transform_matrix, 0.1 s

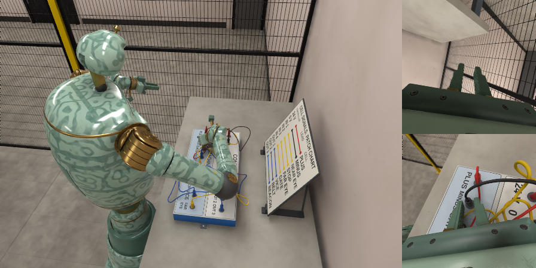R 452 -19 75, 18 67 -72, 97 -26 0, 22. L 423 387 192, 89 -16 -42, 17 98 0, 22. Base. Camera -159 -834 1024, 44 60 -67, 80 -60 -2
right matrix: 0.188 0.965 0.181 0.452 0.697 -0.261 0.668 -0.019 0.692 0.001 -0.722 0.075; gripper: 0.022
left matrix: -0.415 0.174 0.893 0.423 0.071 0.985 -0.158 0.387 -0.907 -0.002 -0.421 0.192; gripper: 0.022
base: 0.000 0.000 0.000

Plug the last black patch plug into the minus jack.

right matrix: 0.189 0.965 0.180 0.449 0.697 -0.261 0.668 -0.033 0.692 0.000 -0.722 0.097
left matrix: -0.415 0.173 0.893 0.423 0.071 0.985 -0.158 0.387 -0.907 -0.002 -0.421 0.192
